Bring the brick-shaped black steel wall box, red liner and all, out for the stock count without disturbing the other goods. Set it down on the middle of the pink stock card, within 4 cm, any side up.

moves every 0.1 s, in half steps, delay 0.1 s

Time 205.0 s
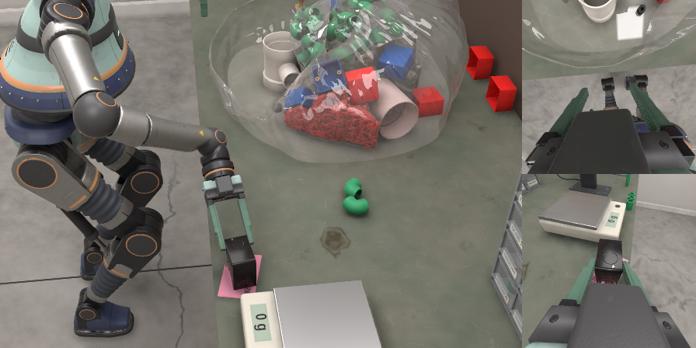C539 R486769513526554420405500470049e420697529 L458722693500600500511500401080e434678757

hold
hold
hold
hold
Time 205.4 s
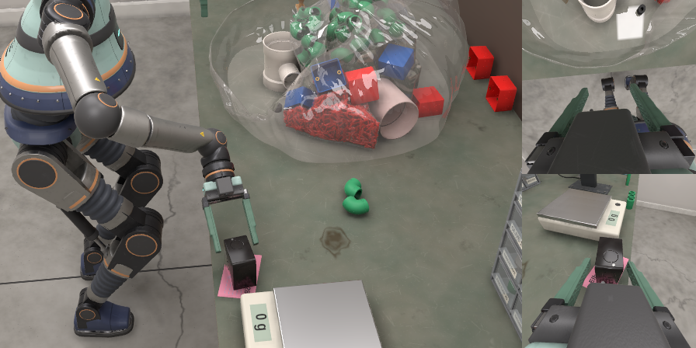C539 R486770513526554420405500470074e420697529 L458722693500600500511500401080e434678757

hold
R499494507
R494484520
R488468536e502486499
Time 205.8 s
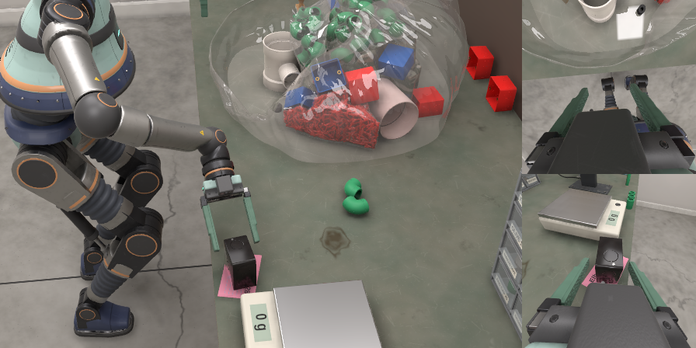C539 R485770514526554420405500469075e420697529 L458722693500600500511500401080e434678757

R485450549
R484436547
R486428537
R492428526
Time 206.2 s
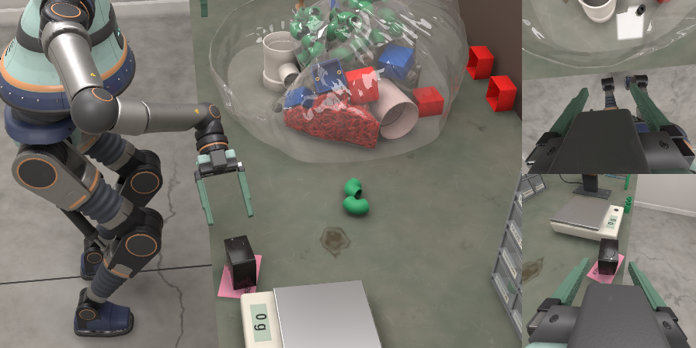C539 R482758524526554420405500469075e419694528 L458722693500600500511500401080e434678757

R493440519
R494458511
R497470508
R500484504
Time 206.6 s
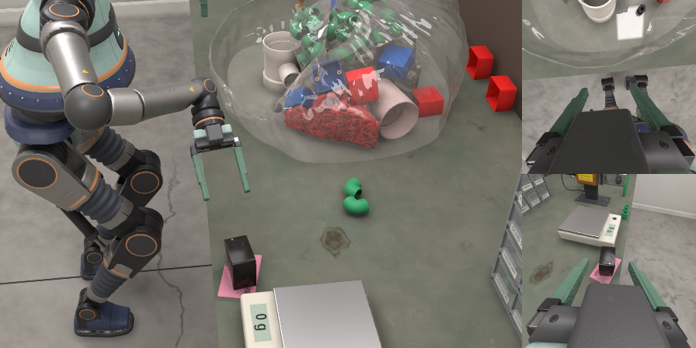C539 R481746527526554420405500469075e417692527 L458722693500600500511500401080e434678757

R501492502
hold
hold
hold
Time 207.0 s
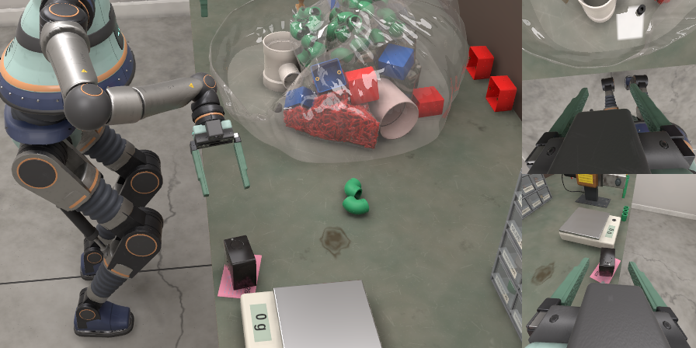C539 R481744528526554420405500469075e417691527 L458722693500600500511500401080e434678757

hold
hold
hold
hold
